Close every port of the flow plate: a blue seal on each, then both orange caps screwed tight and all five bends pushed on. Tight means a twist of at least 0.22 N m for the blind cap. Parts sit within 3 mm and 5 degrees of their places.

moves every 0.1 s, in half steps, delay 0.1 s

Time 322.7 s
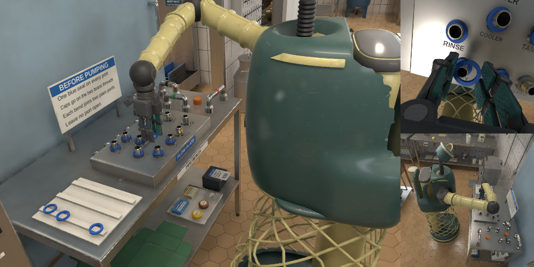C531 R450653516499600500545501589038e495568625

R559500590
R559502588
R557512584e602526564
R549524573e589534551
R532534547
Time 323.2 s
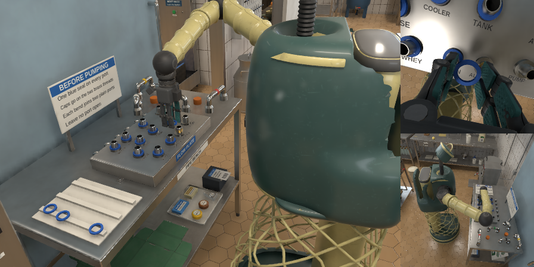C531 R467655542499600499545501589038e527574646

R513534519
R503522503
hold
hold
R500506500
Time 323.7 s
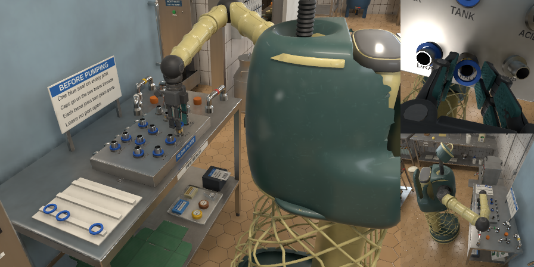C531 R470661546500600500545500589038e529576647

R499514498
R499522498
R501528498
R501528498
R501522498500500500510
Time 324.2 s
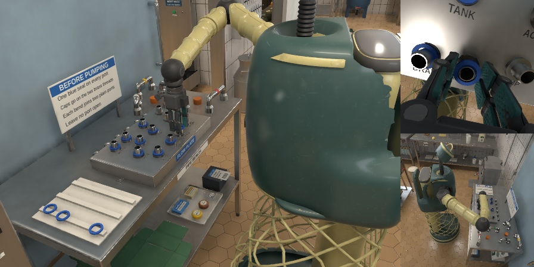C531 R470666546500600500545500589038e528579647

R501512498
hold
R500500500
hold
hold
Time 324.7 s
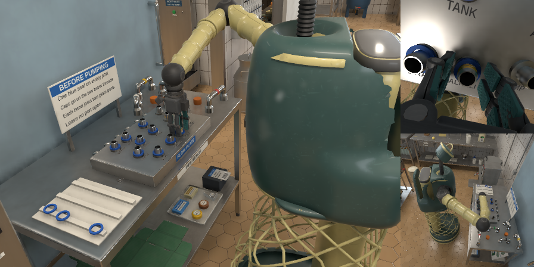C531 R470668546500600500545500589049e527579647

hold
R501482498
R499464498
R487440486e495476494
R474428467500500500505
R452448442
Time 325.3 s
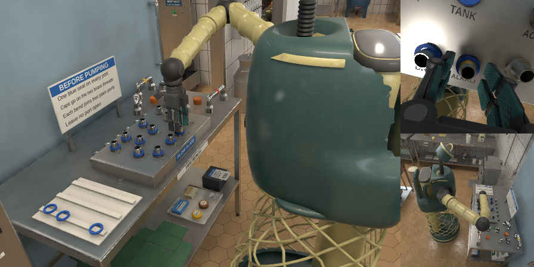C531 R468659544500600500545500589049e525574645

R435476424
R429496414e393484433
R429498414e398490430
R433500417e406494428
R429500414e410496425
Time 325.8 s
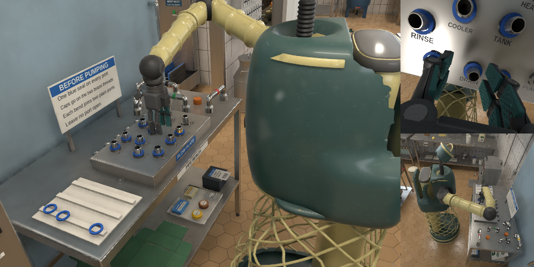C531 R451654524501600500545499589054e498568628

R428502412e414498423
R428500412e421500420
R429500414
R431500415
R429500414
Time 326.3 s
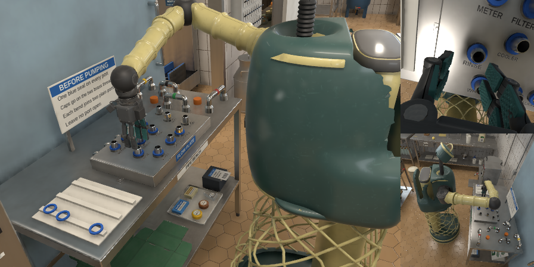C531 R432654501501600500545499589054e477568606

R429502414
R430502419
R428500418
R429500416e452518415
R429500414
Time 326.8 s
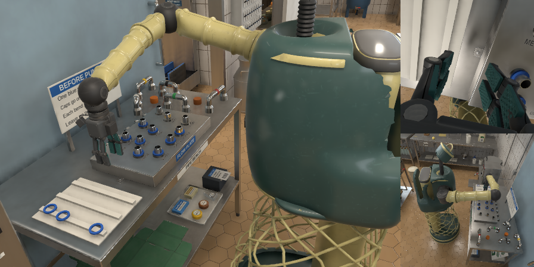C531 R412654479501600500545499589054e461571582

R429500416
R431500417
R431502417
R429504416
R432514421
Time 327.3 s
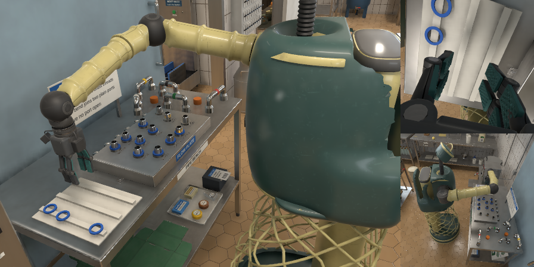C531 R395654458501600500545499589054e453574561

R439532430
R462564458
R484586483
R496578499
R499552502
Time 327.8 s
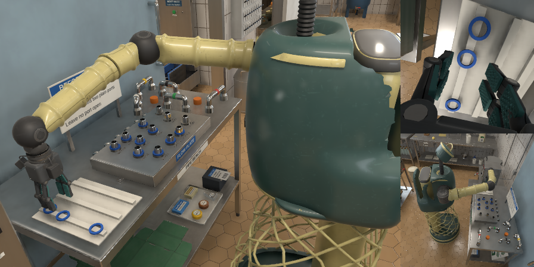C531 R382668444501600500545499589054e447587541

R500522500
hold
R501500504
hold
R499502502
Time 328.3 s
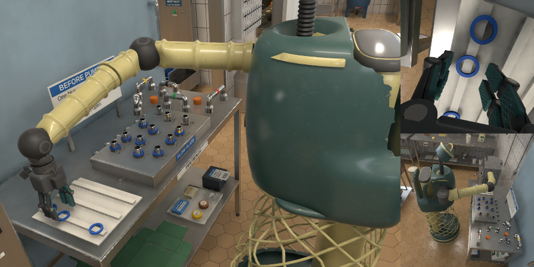C531 R382673444500600500545500589054e447588542

R500506500
R500510500
R501520502
R501526502
R500524500
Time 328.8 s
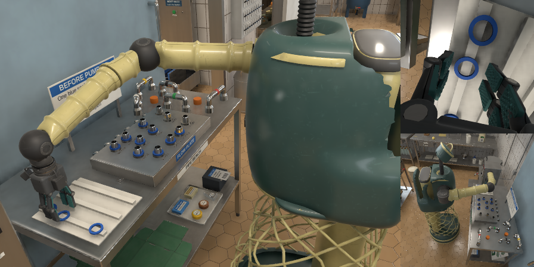C531 R382676444500600500545500589054e447591542

R501516498
R501510498
R500502500
hold
R500498500500500500481
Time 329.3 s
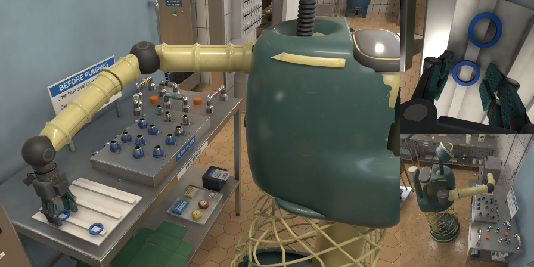C531 R382680444500600500545500589054e447592541

hold
hold
hold
hold
hold
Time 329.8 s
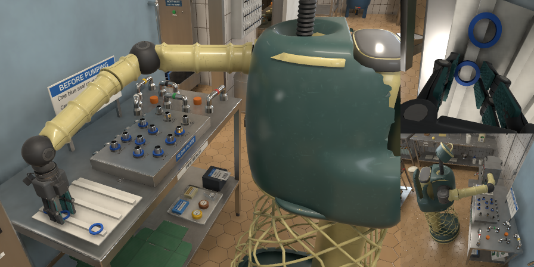C531 R382679444500600500545500589036e447592541

R500482500
R500460500
R500430500
R503408503
R512404522
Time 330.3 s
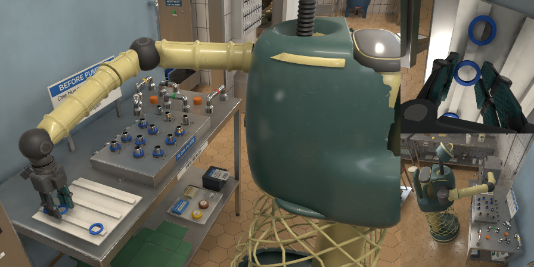C531 R382669444500600500545500589038e448584543

R524416547
R537448573
R549480589
R552498599
R552502599
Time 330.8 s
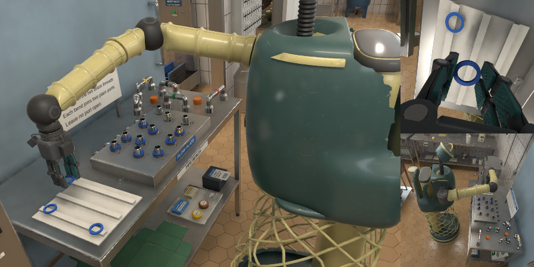C531 R390654458499600500545501589038e452575560

R553500601
R555500604
R553502603
R553504601
R553502601
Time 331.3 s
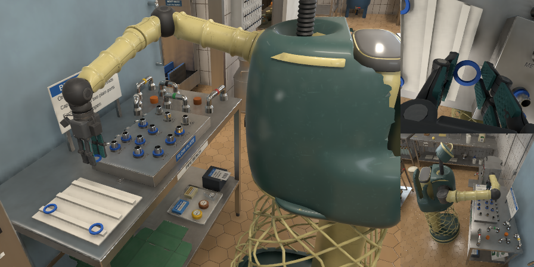C531 R405654485499600500545501589038e464571588

R553500601
R554500599e565500590
R553502601e569506589
R553502601e574504587
R553502601e579502584
